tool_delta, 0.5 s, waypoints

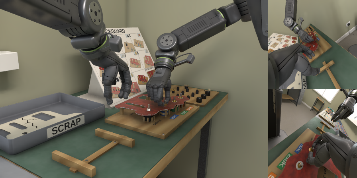R 95 244 698, 12 99 -9, -52 -2 -85, 8, tips 14 24 90, 15 54 91, 6 36 61, -8 34 54, -18 33 49. L -38 165 532, 0 100 0, -52 0 -85, 40, tips 13 -13 104, 20 -66 105, 6 -65 105, -8 -34 56, -18 -33 50. Base. Camera 273, 0 26 96, 100 -1 0

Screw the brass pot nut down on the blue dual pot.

R500503499507502448497t500503500i500499500m500500500r500500500l500500500 L500501500500500500499t500500500i500501500m500499500r499500500l500500500 B500500500
